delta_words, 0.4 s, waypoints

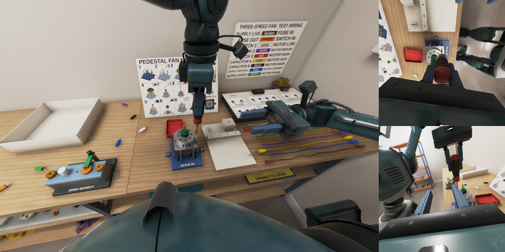R 163 232 247, -99 0 -16, -16 0 99, 48. L 24 207 283, 1 100 0, -5 0 -100, 29. Base. Head -10 45. Camera 473, 0 71 71, 100 0 0

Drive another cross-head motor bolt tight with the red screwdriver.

R right 0 L left 1 down 2 away 1 ccw 15 close 29 B500500500 E500500
